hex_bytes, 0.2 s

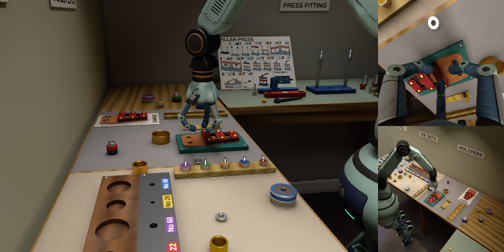R 37 319 858, 0 100 1, -66 -1 75, 33, tips 0 -25 133, 21 12 132, -21 12 133. Base. Camera 379, 0 33 94, 100 0 0

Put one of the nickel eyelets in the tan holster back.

9AA6A382E7F07F9638C48800800800800800800800800800800800800
